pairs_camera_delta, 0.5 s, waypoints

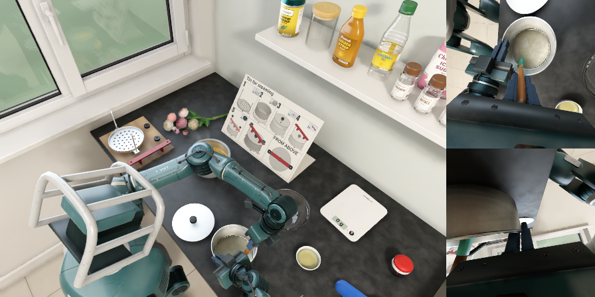R -21 368 1054, -53 -5 85, -76 47 -44, 5. L 94 300 985, -32 66 68, 78 -22 59, 13. Base. Camera 1091, 1 -67 -75

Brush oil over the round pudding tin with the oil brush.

R: position x=+0 y=+0 z=+0 rotation rx=-0.1 ry=-0.1 rz=+0.2 grip=-5 | L: position x=-54 y=-14 z=+15 rotation rx=-4.9 ry=+3.8 rz=-4.9 grip=-13 | base forward=+0 left=+0 turn_left=+0.0
